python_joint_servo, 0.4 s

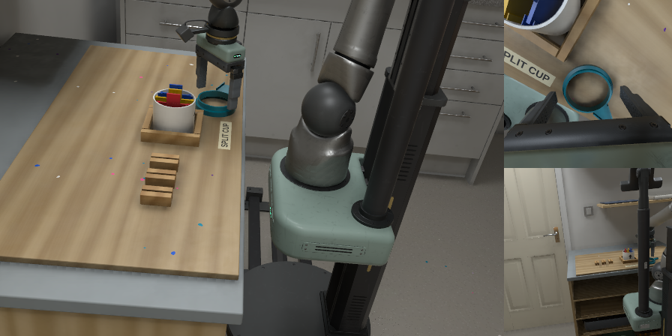R joints -43 -25 -36 139 -16 63 -23, 285 -20 48, 0 0 -100, 63 -77 0, 104. Torso joints 336. Camera 267 1041 569, -6 -83 -55, -99 0 12
arm.servo_j([-0.742, -0.432, -0.634, 2.420, -0.282, 1.092, -0.401])
arm.gripper.move(0.104)
torso.move(0.336)

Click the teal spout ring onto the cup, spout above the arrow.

arm.servo_j([-0.741, -0.419, -0.647, 2.443, -0.284, 1.054, -0.408])
arm.gripper.move(0.064)
